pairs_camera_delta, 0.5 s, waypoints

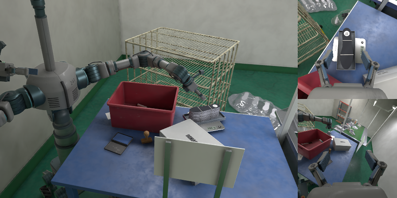R -453 -106 884, 98 8 16, 15 12 -98, 96. L 307 -25 1346, 63 55 55, 28 50 -82, 80. Base. Camera 1662, 0 -85 -53

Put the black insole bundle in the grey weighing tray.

R: position x=+0 y=+0 z=+0 | L: position x=-5 y=-4 z=-4 rotation rx=+0.2 ry=-0.3 rz=+0.2 | base forward=+0 left=+0 turn_left=+0.0
